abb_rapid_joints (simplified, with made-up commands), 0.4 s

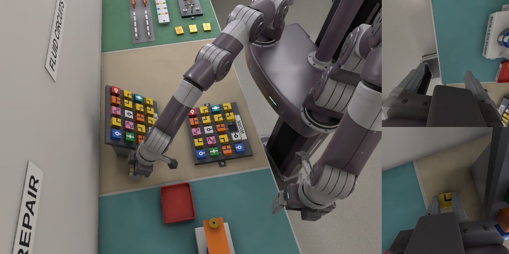R joints -32 79 10 29 -28 47 66, 644 84 26, 44 -13 -89, -29 -96 0, 29. L joints 46 11 14 124 0 31 19, 266 401 167, -1 -1 -100, 91 -42 0, 94. Torso joints 751. Base. Camera 572 498 868, -17 -52 -84, -94 34 -2
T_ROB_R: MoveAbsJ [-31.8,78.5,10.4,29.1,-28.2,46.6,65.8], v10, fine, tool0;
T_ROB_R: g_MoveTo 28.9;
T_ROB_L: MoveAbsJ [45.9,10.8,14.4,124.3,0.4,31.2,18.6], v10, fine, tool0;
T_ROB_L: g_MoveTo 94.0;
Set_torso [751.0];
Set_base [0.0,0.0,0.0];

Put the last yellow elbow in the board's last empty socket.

T_ROB_R: MoveAbsJ [-31.8,75.2,11.7,31.0,-28.3,46.6,65.8], v40, fine, tool0;
T_ROB_R: g_MoveTo 0.0;
T_ROB_L: MoveAbsJ [46.0,10.8,14.4,124.3,0.4,31.1,18.5], v10, fine, tool0;
Set_base [-0.1,-0.1,0.0];
